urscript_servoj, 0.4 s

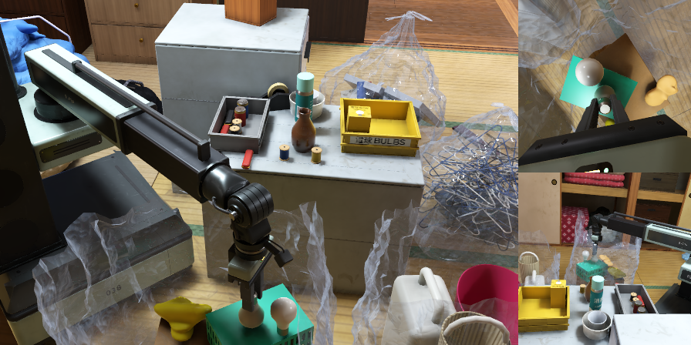R joints 83 236 1 -90 -20, 138 -750 454, 1 0 -100, -90 -44 -1, 27. Torso joints 211. Camera -307 -1369 1343, 48 65 -59, 80 -60 0
servoj([1.4571, 0.236, 0.0096, -1.5745, -0.3468])
rq_move(193)
set_torso([0.211])

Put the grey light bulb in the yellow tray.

rq_move(196)
set_torso([0.256])
